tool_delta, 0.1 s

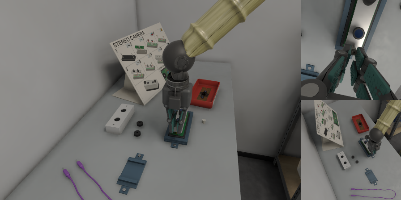R 65 421 503, 0 100 0, 95 0 -30, 11. Camera 498, -3 54 84, 100 5 0

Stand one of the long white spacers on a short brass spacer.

R500500505500500500496
